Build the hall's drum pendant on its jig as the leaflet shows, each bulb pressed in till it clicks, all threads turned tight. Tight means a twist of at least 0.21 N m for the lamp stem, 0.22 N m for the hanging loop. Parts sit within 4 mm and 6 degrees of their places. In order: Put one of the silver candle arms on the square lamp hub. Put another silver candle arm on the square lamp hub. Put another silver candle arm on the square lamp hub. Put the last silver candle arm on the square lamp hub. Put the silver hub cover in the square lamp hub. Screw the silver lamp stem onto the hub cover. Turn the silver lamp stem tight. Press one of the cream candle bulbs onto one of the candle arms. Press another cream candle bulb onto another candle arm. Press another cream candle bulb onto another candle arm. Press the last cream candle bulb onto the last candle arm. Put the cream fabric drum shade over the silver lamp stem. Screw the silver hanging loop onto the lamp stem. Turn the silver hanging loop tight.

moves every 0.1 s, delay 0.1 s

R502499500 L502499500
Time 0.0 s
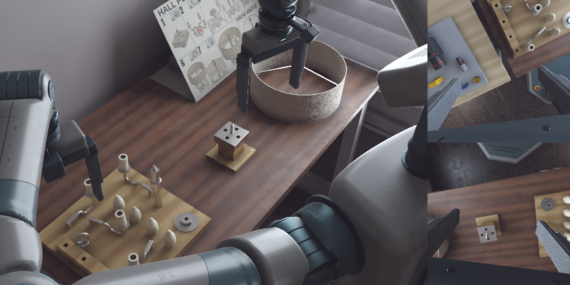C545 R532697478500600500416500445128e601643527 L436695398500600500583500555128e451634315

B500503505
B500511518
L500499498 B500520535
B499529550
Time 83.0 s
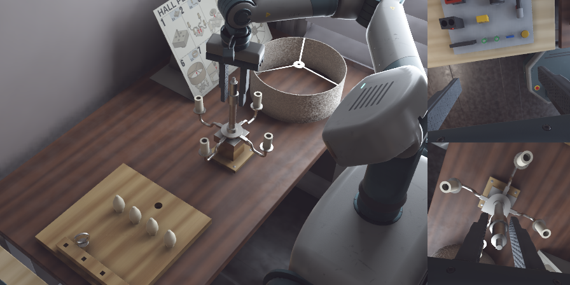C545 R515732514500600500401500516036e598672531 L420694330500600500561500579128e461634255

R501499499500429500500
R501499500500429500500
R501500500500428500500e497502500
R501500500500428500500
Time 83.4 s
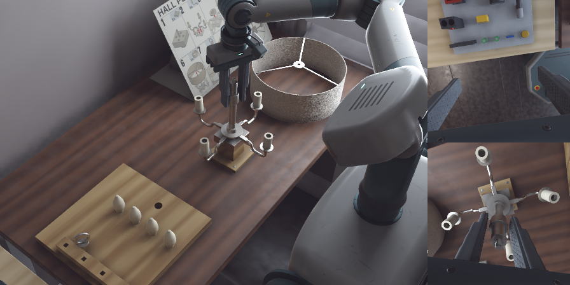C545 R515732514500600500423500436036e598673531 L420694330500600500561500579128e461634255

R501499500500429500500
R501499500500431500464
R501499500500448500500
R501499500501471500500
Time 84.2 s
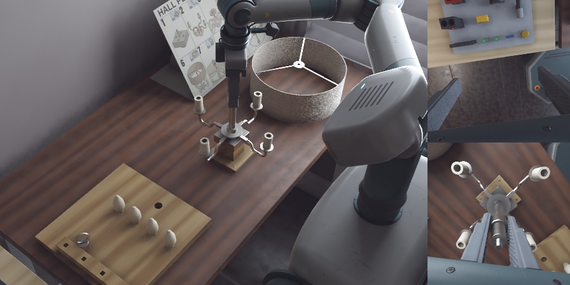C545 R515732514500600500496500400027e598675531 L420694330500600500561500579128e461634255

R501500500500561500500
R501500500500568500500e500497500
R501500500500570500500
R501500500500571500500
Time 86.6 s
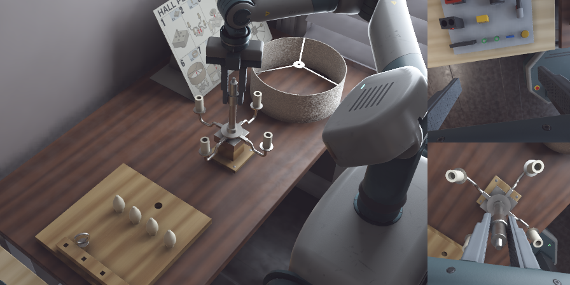C545 R515732514500600500594500465027e599667530 L420694330500600500561500579128e461634255

R501500500500571500500
R501500500500559500500
R501500500500536500500
hold
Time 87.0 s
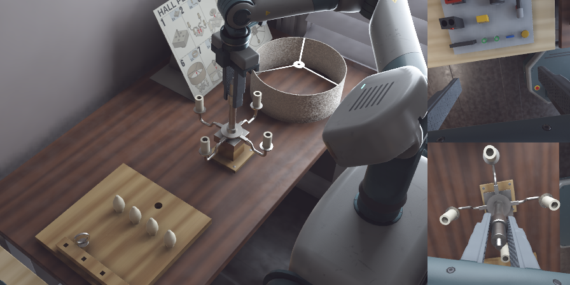C545 R515732514500600500548500413027e599665530 L420694330500600500561500579128e461634255

R501500500500504500500
hold
hold
R501500500500500500510
R501500500500500500509
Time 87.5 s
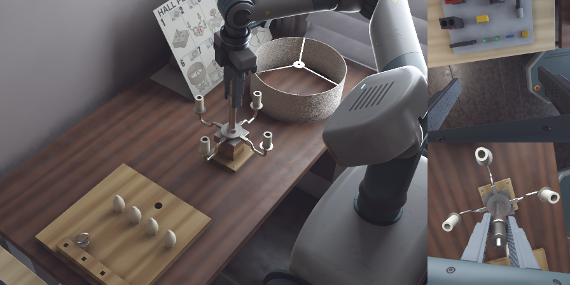C545 R515732514500600500545500411027e599665530 L420694330500600500561500579128e461634255

hold
hold
R501499499500496500500
R501499499500477500500
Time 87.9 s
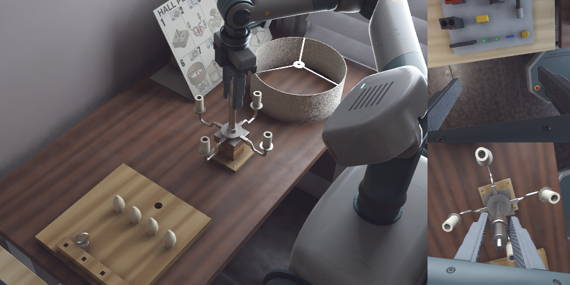C545 R515732514500600500546500411036e599665530 L420694330500600500561500579128e461634255

R501499499500454500500
R501499500500438500500e499504501
R501499500500431501500
R501499500500430501500e499501500
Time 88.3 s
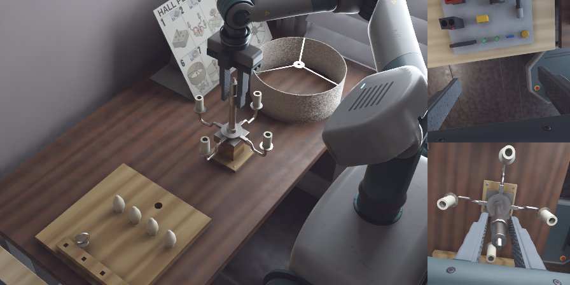C545 R515732514500600500590500456036e598667530 L420694330500600500561500579128e461634255

R501499499500429500500
R501499499500429500500
R501499499500429500500
R501500500500429500500e500504501
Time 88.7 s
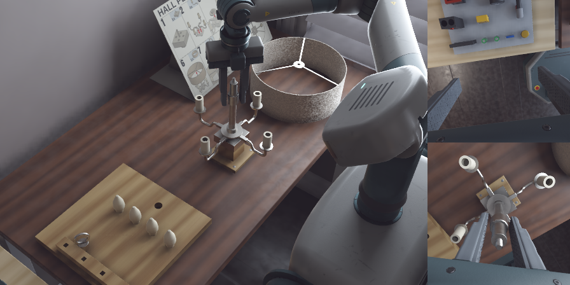C545 R515732514500600500592500538036e598668531 L420694330500600500561500579128e461634255

R502500500500430500500
R501499500500430501500
R501499500500429501500
R501499500500429500500e498502500
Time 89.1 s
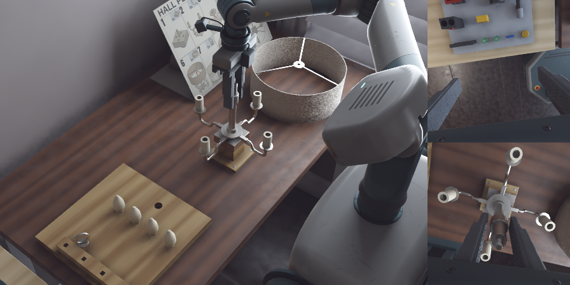C545 R515732514500600500533500594036e599670531 L420694330500600500561500579128e461634255

R501499500500429500500
R501499500500430500500
R501499499500429500500
R501500500500429500500e497502500
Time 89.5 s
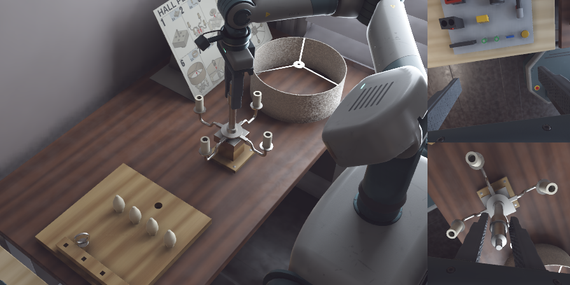C545 R515732514500600500451500587036e598671531 L420694330500600500561500579128e461634255

R501500500500429500500
R501499500500430500500
R501499499500434500464
R501499499500453500500
